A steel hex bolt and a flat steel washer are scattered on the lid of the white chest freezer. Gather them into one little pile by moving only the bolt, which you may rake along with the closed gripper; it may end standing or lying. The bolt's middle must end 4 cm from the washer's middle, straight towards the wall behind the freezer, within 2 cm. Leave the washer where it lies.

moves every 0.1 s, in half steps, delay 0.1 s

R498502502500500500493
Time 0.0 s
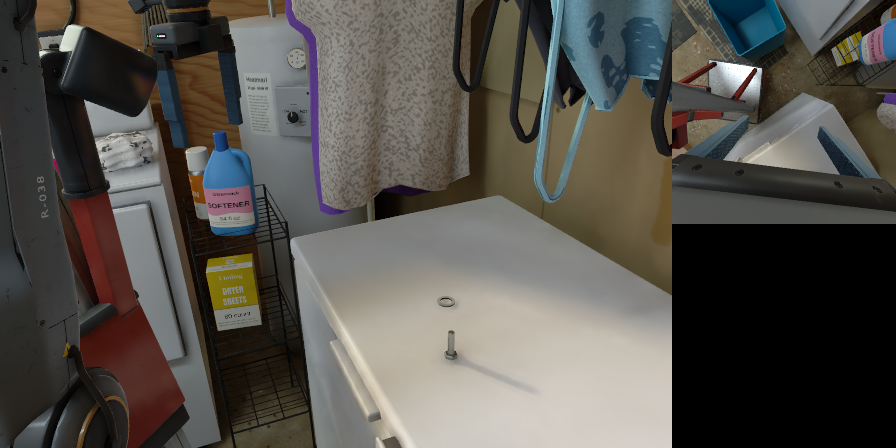C526 R445559464500600501545499589128e428489360

R500504500
R504508497500498498485
R517516489499496496500
R535528479499494494478
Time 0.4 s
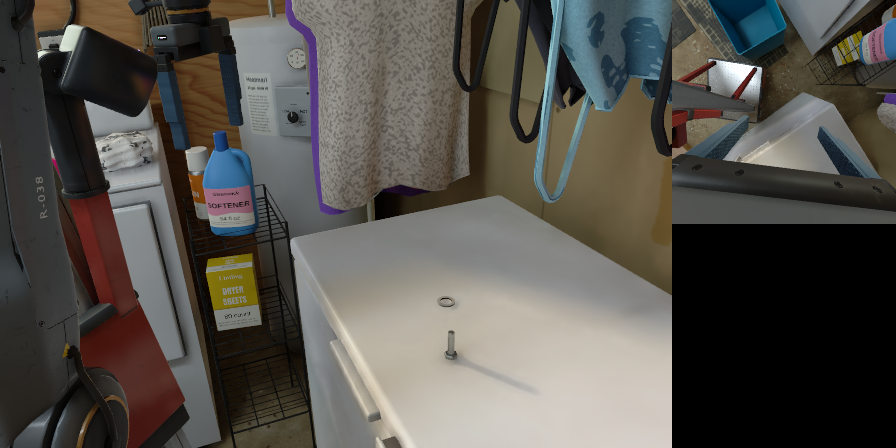C526 R446560462502600501544498590114e428489359

R554542466499490490500
R566554454496486486493
R575558448496484484500
R579560446496482484492
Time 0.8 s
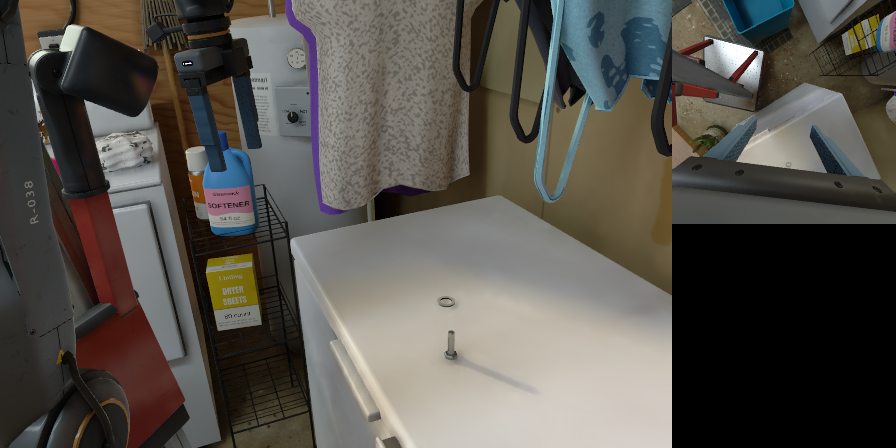C526 R461571453510599500535497594099e428487353

R581560446498482484500
R581560446498484484493
R579560446496484484500
R579560448496484484492
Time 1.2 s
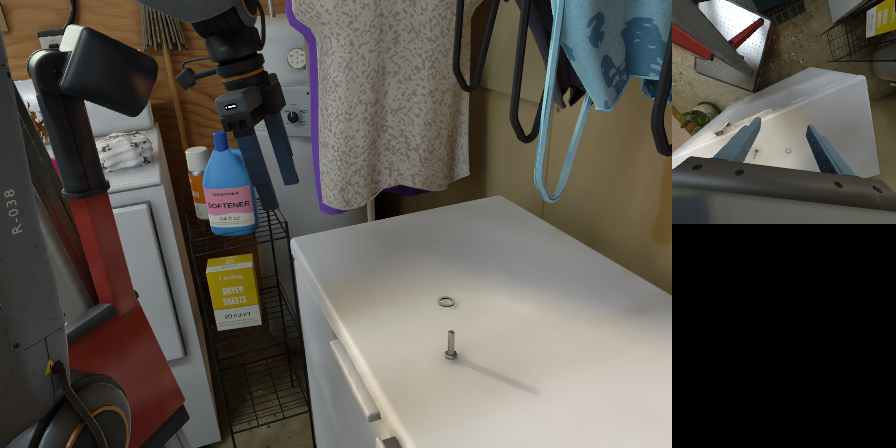C526 R478583441521598500522496598084e428487346

R579560448497484482500
R579560448497484482500
R579560448498484484500
R581558448498484484500
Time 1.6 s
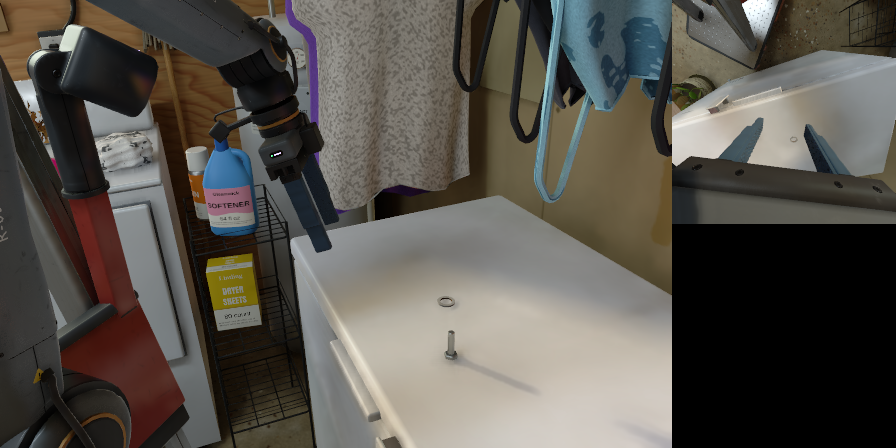C526 R496596429531595501509495599076e428486343

R581558446495482482500
R579560448495482482500
R579560448497484482500
R578558450498484484500
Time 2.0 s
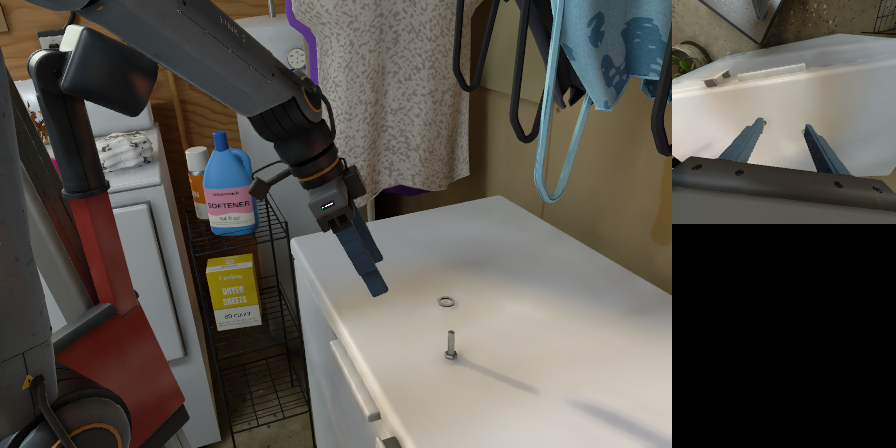C526 R516610416543590505494498600076e430487344

R568550456498486486500
R557542463498488486500
R539530476499492490500
R523518489499496494500
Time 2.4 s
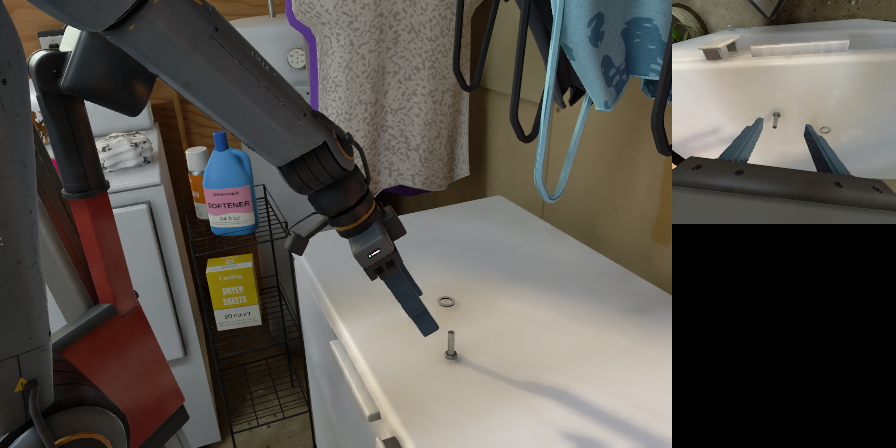C526 R526617409548587507486499599076e434487347

R510506497
hold
hold
R497504505
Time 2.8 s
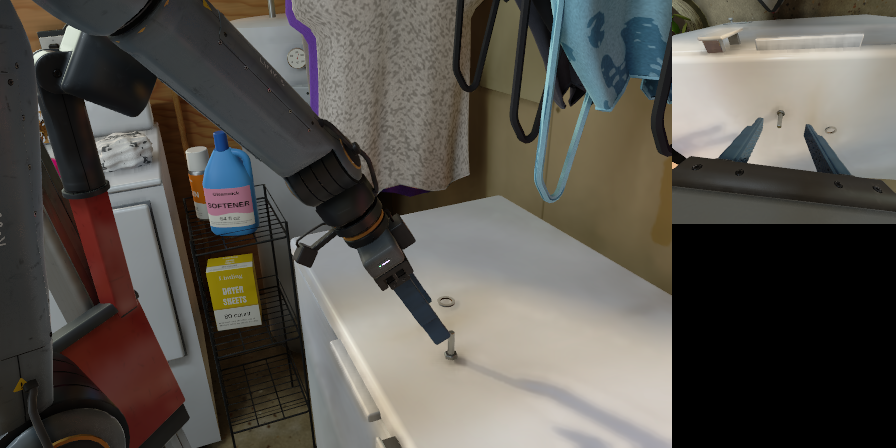C526 R528618408549587508486500599076e435487347

hold
R498504502498500500484
R500506500
R506512497500500500470
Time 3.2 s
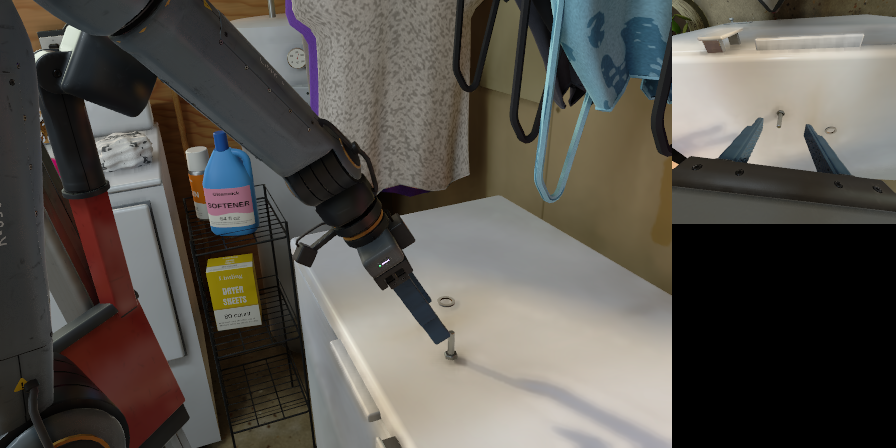C526 R528618408549587507486500599076e435487347

R513526494
R521536495500500498472
R526540498
R525540502500500500500
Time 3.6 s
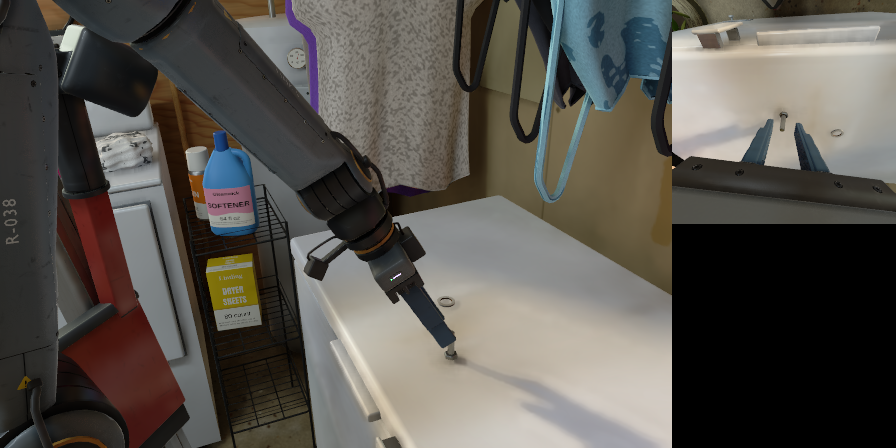C526 R533625407549587507486500599040e440488351

R517530504
R507516505
R500506502
R498504502
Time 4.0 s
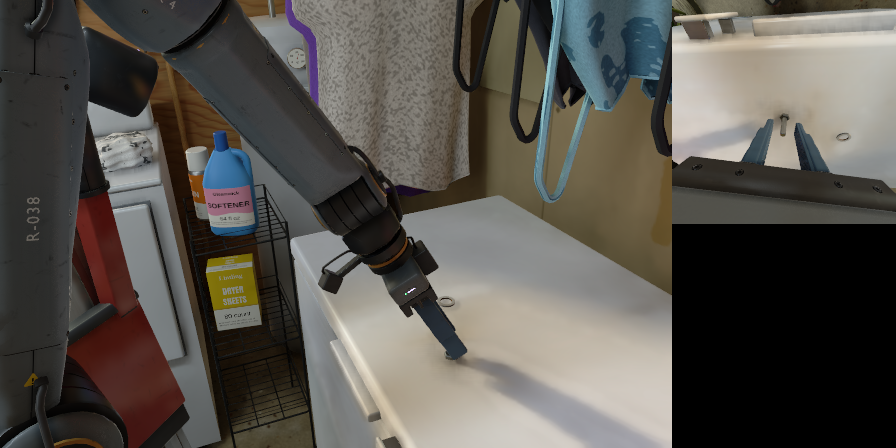C526 R535628407549587507486500599040e444489354

hold
R496504503500500500460
hold
hold
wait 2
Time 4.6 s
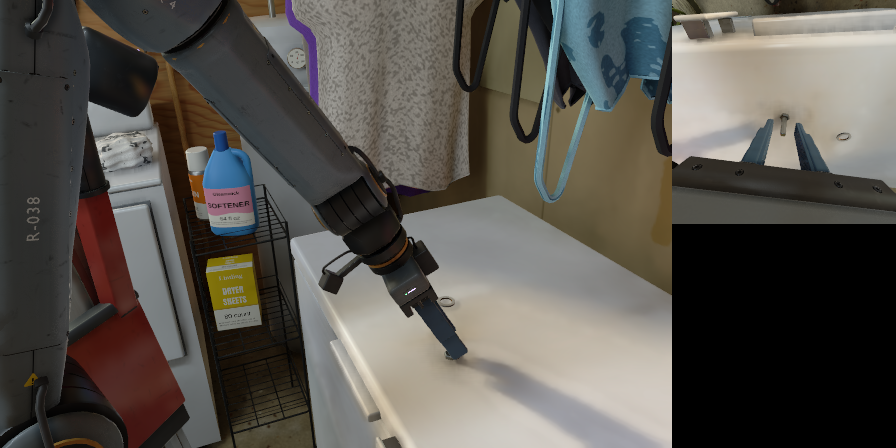C526 R535628407549587507486500599023e444489354

hold
R498502502
R496492503
R496484503
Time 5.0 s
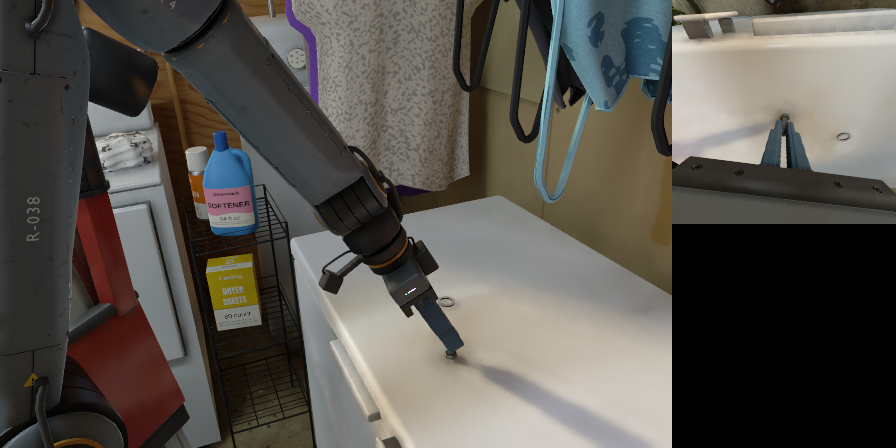C526 R535627407549587507486500599009e444489354

R496480503
R498482502
R496488503
hold
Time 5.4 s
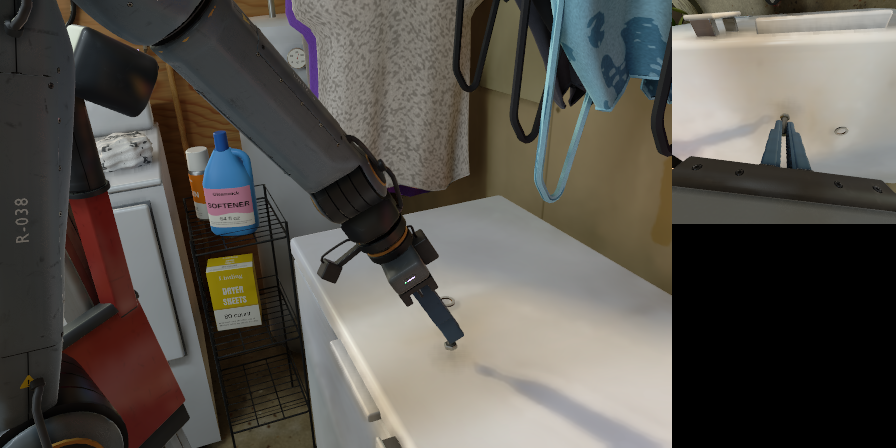C526 R535623407549587508486500599009e441488351

R498504502
hold
hold
hold
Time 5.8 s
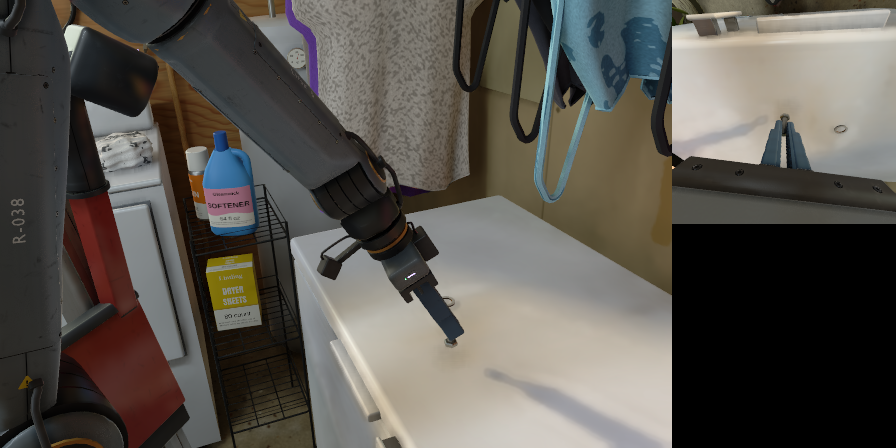C526 R535622407549587507486500599009e441488351

R496506503
hold
R497506505
hold
R496504503
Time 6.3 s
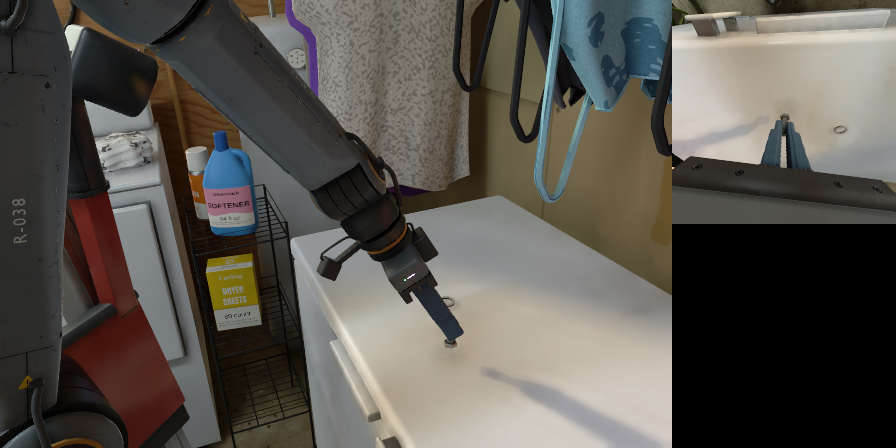C526 R535623408549587507486500599009e441489352

hold
R499504504
R499504508
R503504520
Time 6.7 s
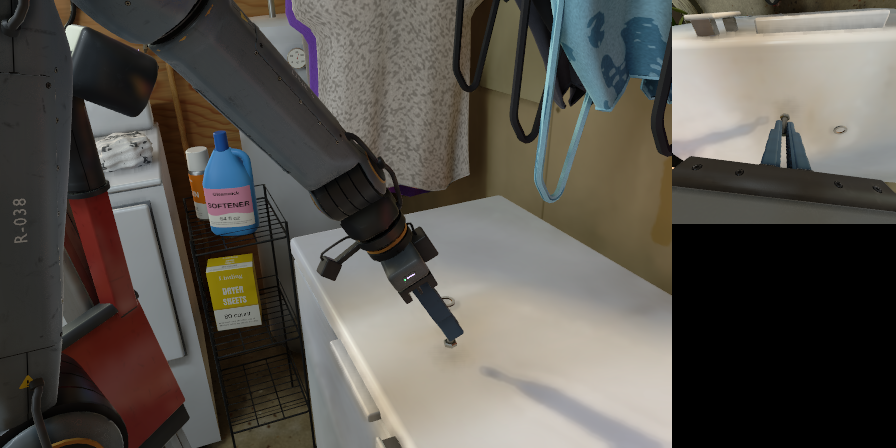C526 R535623409549587507486500599009e442489352

R511502537
R520504556
R525504573
R529504585
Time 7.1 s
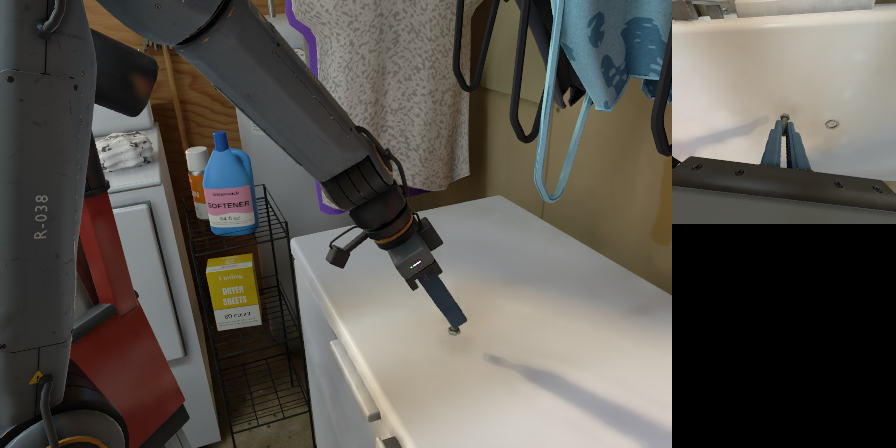C526 R540623421549587507486500599009e447491359

R531504588
R531504588
R531504586
R526510577
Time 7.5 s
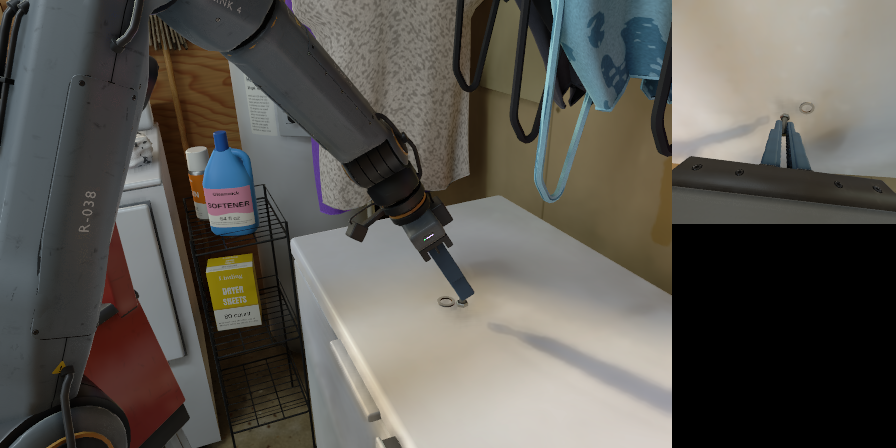C526 R546623438549587507486500599009e455496371

R518524556
R511530533
R504524516
R499512504
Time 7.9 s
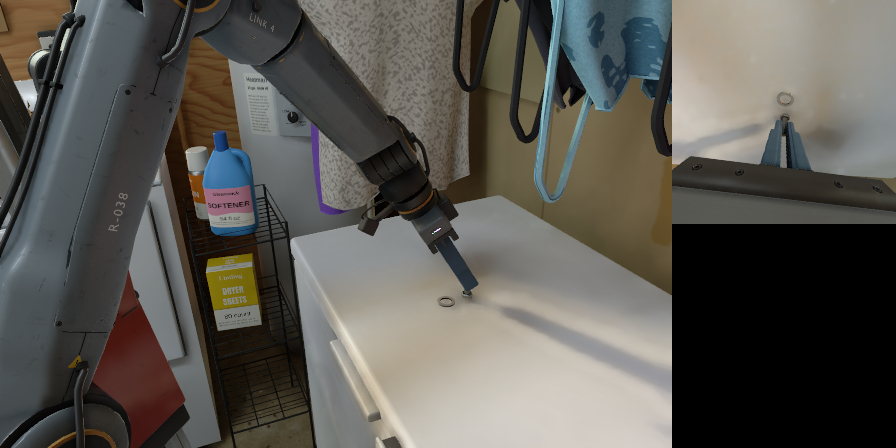C526 R550628446549587507486500599009e459501378

R496506501
hold
hold
R498502502500500500500
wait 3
R498502500500500500530
hold
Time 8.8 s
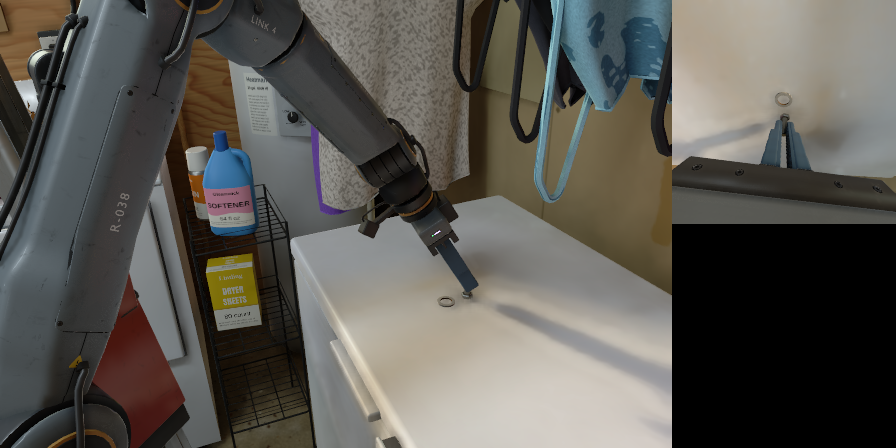C526 R550628446550587508485499599009e459501378

hold
hold
hold
hold
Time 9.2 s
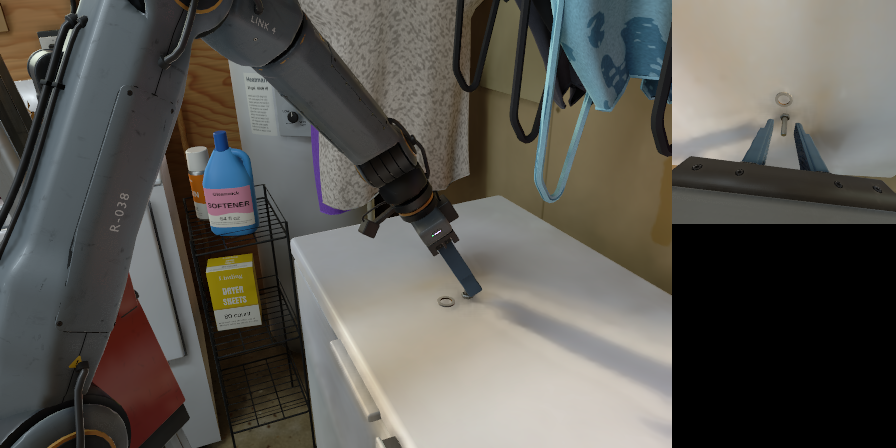C526 R550628446549587508485499599039e459501378

R498504500500500500530
R494498501
R486488500498500500538
R471464498
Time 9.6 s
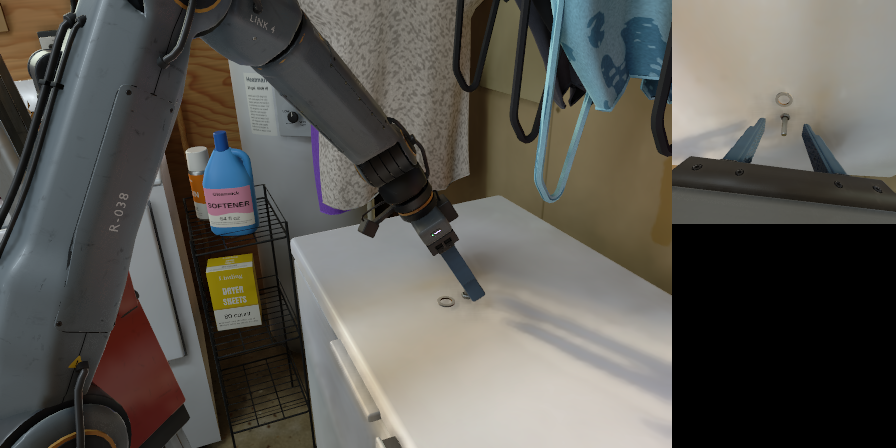C526 R548625446549587507485500599098e458500377

R459438496498500500538
R448418493
R445414496
R455430497
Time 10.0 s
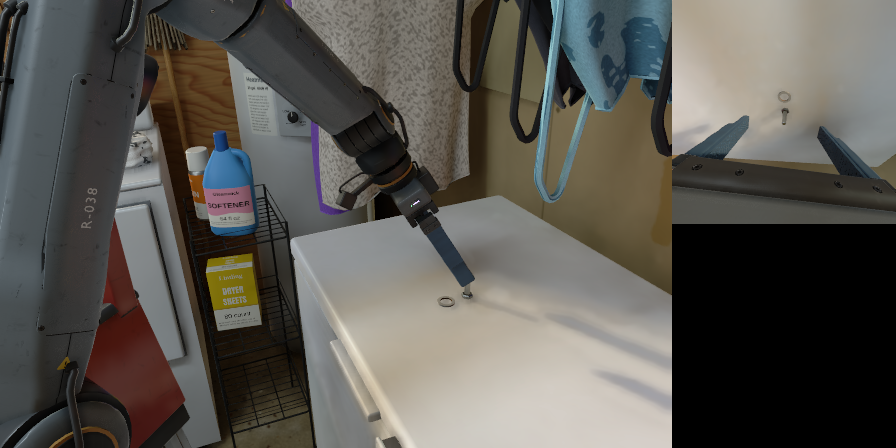C526 R538607444550586508485500599128e448493368

R471456498
R486482500
hold
hold
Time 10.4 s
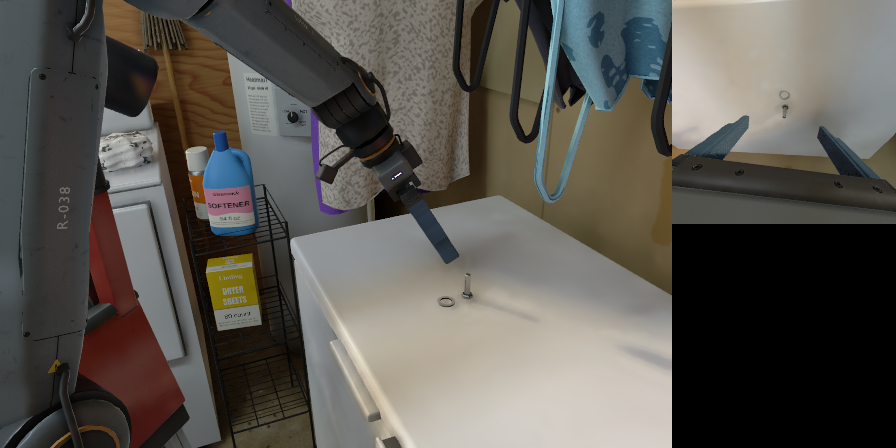C526 R535603444549587507485500599128e444492364

R498502502
hold
hold
hold
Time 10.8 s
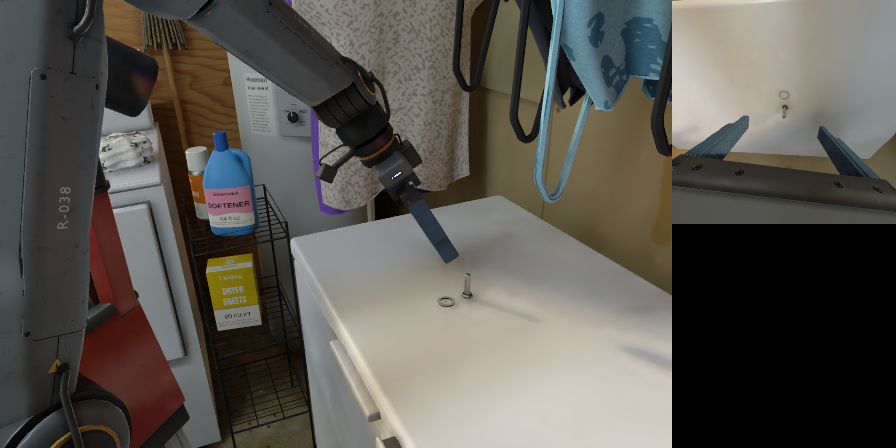C526 R535603444549587507485500599128e444492364

hold
hold
hold
hold
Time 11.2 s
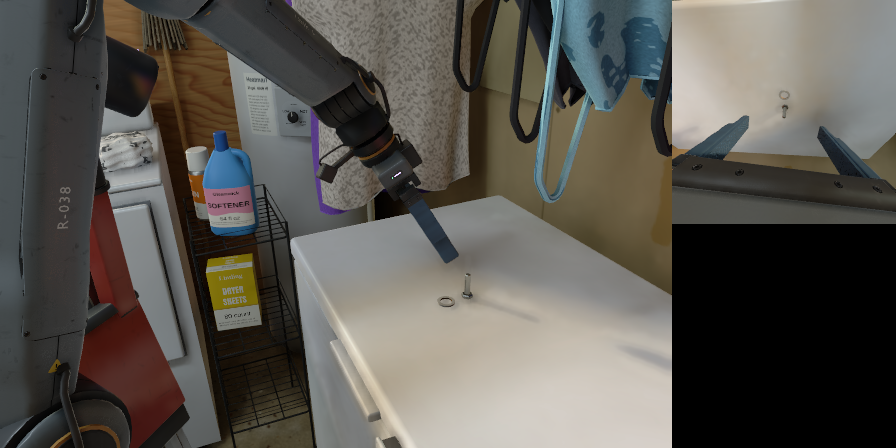C526 R535603444549587507485500599128e444492364

done
